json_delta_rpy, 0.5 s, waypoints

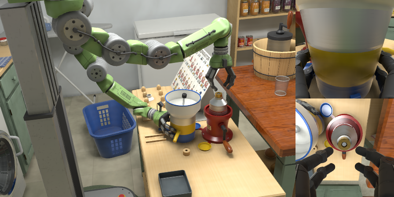R 659 -43 271, 0 -8 -100, 100 3 0, 41, tips 18 -29 147, 18 28 146, -18 28 146, -18 -28 146. L 484 5 55, 70 -70 -10, -71 -71 0, 113, tips 18 65 148, 18 -64 148, -18 -64 148, -18 65 148. Base. Camera 222 -1206 856, 8 88 -46, 99 -13 -7

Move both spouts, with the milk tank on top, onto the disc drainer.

{"right": {"position": {"x": -0.7, "y": -1.1, "z": 0.1}, "rotation": {"roll": 0.4, "pitch": 0.3, "yaw": 0.0}, "grip": 0.34, "index": {"index_x": 0.0, "index_y": 0.3, "index_z": 0.1}, "middle": {"middle_x": 0.0, "middle_y": 0.3, "middle_z": 0.1}, "ring": {"ring_x": 0.0, "ring_y": -0.3, "ring_z": 0.1}}, "left": {"position": {"x": 0.0, "y": 0.0, "z": -2.0}, "rotation": {"roll": 0.0, "pitch": 0.1, "yaw": 0.0}, "grip": 0.93, "thumb": {"thumb_x": -0.1, "thumb_y": 2.5, "thumb_z": -0.2}, "index": {"index_x": 0.0, "index_y": -2.5, "index_z": -0.1}, "middle": {"middle_x": 0.0, "middle_y": -2.5, "middle_z": -0.1}, "ring": {"ring_x": 0.0, "ring_y": 2.3, "ring_z": -0.2}}, "base": {"forward": 0.1, "left": -0.1, "turn_left": 0.0}}
